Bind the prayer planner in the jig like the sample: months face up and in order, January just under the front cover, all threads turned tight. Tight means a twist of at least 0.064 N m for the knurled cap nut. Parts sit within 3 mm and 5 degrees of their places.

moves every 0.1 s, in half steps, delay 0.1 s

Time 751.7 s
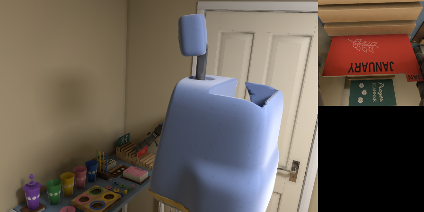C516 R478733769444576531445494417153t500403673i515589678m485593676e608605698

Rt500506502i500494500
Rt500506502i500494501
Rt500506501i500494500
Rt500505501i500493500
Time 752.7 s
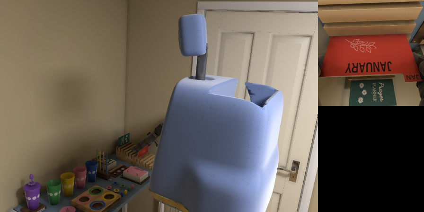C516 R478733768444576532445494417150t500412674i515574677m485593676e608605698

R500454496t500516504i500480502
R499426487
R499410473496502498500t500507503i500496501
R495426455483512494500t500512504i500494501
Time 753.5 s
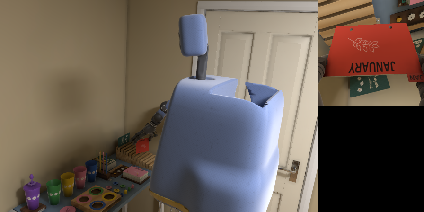C516 R476713755455587522428479434144t500420677i515579676m485593676e611598698

R498506439452538484500
R499510438451538482500
R497516435452538484500
R497522437452538484500
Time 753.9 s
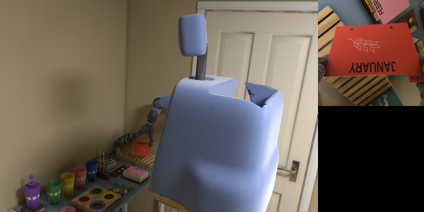C516 R476716742468595500411470467144t500421677i515580676m485593676e601600701

R499526438452536484500
R498530439452536484500
R499534441452538484500
R501536444452538484500
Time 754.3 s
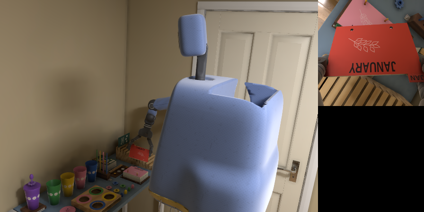C516 R476723728475593474403475504144t500421677i515580676m485593676e590605702

R503538448453536486500
R501540453453536486500
R503544457454536485500
R502548462458534487500
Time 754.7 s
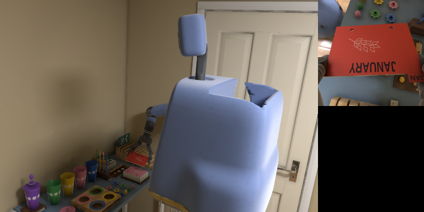C516 R476732717473582449408493538144t500421677i515580676m485593676e582614701

R503550469462530489500
R502544478478518494500
R501534486493506499500
R502516492
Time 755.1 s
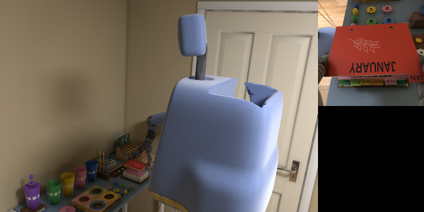C516 R476743712468571437416510553144t500421677i515580675m485593676e575625699

hold
R501498497502500499500
hold
hold
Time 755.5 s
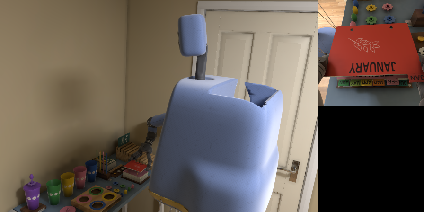C516 R476744711468571437416510553144t500421677i515580676m485593676e575627698

R500500496
R502504495502502499500
R502508495
R502506495e484504500
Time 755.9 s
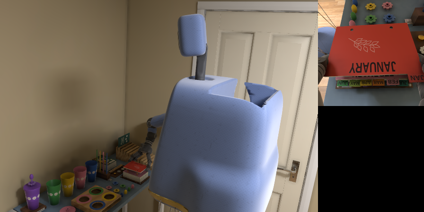C516 R476746711468571438417510554144t500421677i515580676m485593676e575627698

R499502494500502500500e485500502
Re487504501
hold
hold
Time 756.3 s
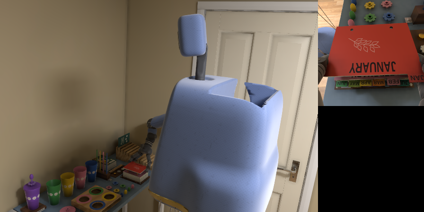C516 R475747711467571438417510555144t500421677i515580675m485593676e575627698

hold
hold
R502496496
R504496495
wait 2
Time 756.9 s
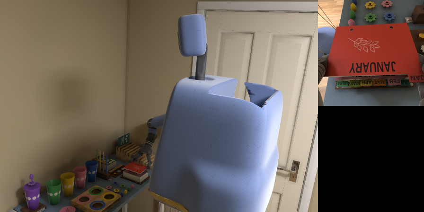C516 R476747711467571438417510555144t500421677i515580676m485593676e575627698

hold
R500500496
R500502496499498498500
R500506496
R499508498
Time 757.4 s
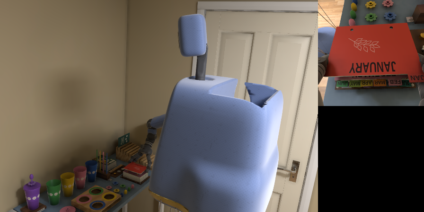C516 R476748711468571437417511554144t500421677i515580675m485593676e574628698

R501508497505500497500
R502504496512500493500
R504504495516500491500
R502506495513502490500
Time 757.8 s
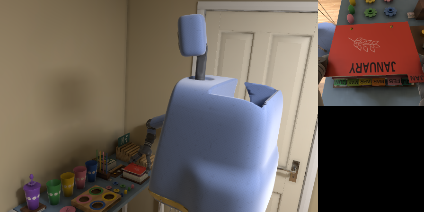C516 R476749711470575442417509555144t500421677i515580675m485593676e575628698

R502504495508502493500t500496499
Rt500494498
hold
R504504495t500502500
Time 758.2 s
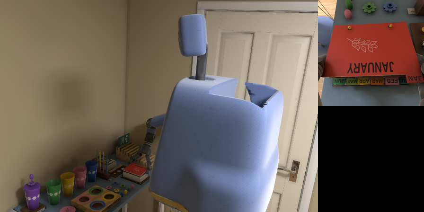C516 R475750711471579446417508556148t500414675i515576676m485593676e578626698

Rt500505501i500488502
Rt500502501i500497501
Rt500499500i500501500m500501499
Rt500497500i500502500m500503498
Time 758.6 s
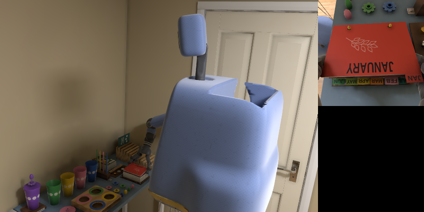C516 R475750711471579446417507556149t500414675i515577676m485593676e578626698

Rt500496500i500502500m500504497
Rt500495500i500502501m500505497
Rt500494499i500510502m500512492
Rt500493498i500515499m500509494
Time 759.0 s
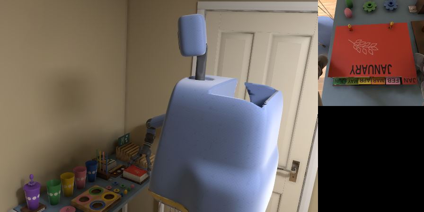C516 R476751711472579446417509556153t500409675i515582675m485597674e577627698

Rt500494499i500514498m500504498
Ri500506499m500498502
Rt500499500i500501500m500495504
Ri500498500m500493504
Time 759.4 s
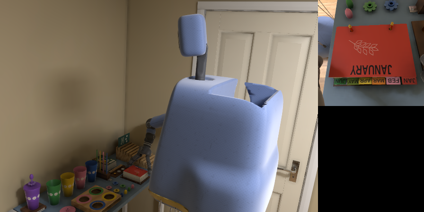C516 R476750711472579446418509556153t500401673i515599674m485604670e577627698

R501494497i500498500m500494504
R498478501503496501500
R494460510508492502500
R486454528523480508500
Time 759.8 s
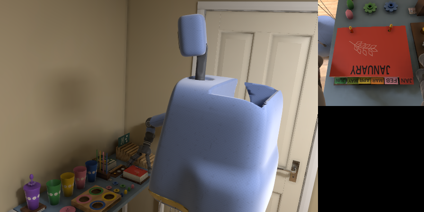C516 R475748712473580446416508554153t500402673i515596674m485597674e577626698

R477456545536466511500
R470458556544460512500
R463456565544460512500
R462452575544460512500
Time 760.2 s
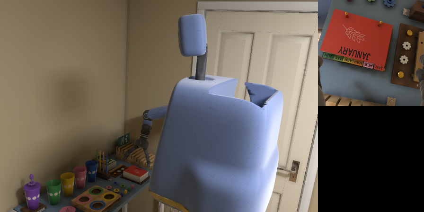C516 R470739723477590463406489531153t500402673i515596674m485597675e576618701

R460450583545460514500e474464510
R458450588545460514500
R456448592546460513500
R454450593546460513500
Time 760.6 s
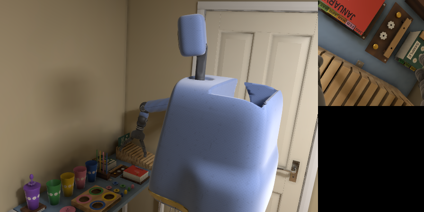C516 R462730741476596483403476499153t500402673i515596674m485597675e572610703

R455450595545460514500
R456454592546460515500
R457456591546460515500
R463460585546460515500
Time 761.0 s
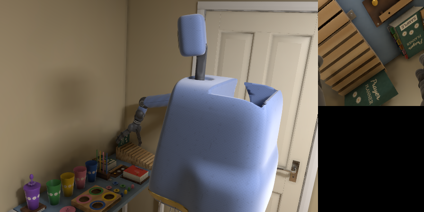C516 R451719765467594509414474456153t500402673i515596674m485597675e570606704

R464464578546460515500e503494501
R470470568546460515500
R474476559544462516500
R481486548535472512500
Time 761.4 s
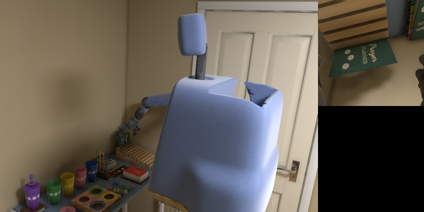C516 R443712783452584526435486425153t500402673i515596674m485597675e571603704

R487494537524482509500
R492498518513490506500
R498498504
hold
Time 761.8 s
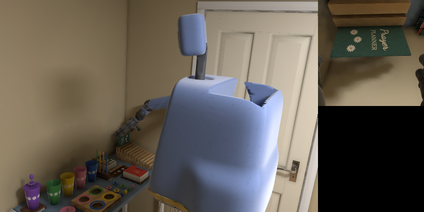C516 R439711790445577531445494416153t500402673i515596674m485597675e572605704

hold
R497512502
R490528506501502502500
R486534503
